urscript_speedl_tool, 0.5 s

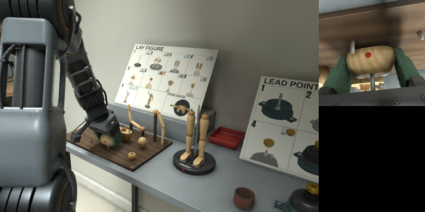R -164 356 726, 22 91 36, -85 0 52, 67. Base. Camera 387, 1 31 95, 100 -3 0

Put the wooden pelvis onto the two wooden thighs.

speedl(in_tool([-0.075, -0.096, -0.099, 0.00, 0.00, 0.01]), a=5)
rq_move(99)
set_base([0.000, 0.000, 0.000])
